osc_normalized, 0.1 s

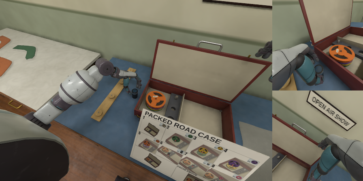R 637 -275 415, 0 0 -100, 100 0 0, 119, tips 21 -14 152, 30 130 154, 6 130 155. L 594 222 82, -16 -37 -91, -92 39 1, 60, tips 22 -18 153, 30 -98 154, 6 -98 155. Base. Head 23 52. Camera 176 29 653, 57 24 -79, 40 -92 0

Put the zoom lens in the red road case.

[0.000, 0.000, 0.000, 0.000, 0.000, 0.000, -1.00, 0.000, 0.000, 0.000, 0.000, 0.000, 0.000, 0.000, 0.000, 0.000, 0.002, -0.001, -0.056, 0.000, 0.000, 0.000, 0.00, 0.000, 0.000, 0.000, 0.000, 0.000, 0.000, 0.000, 0.000, 0.000, 0.000, 0.000, 0.000, 0.000, 0.000]
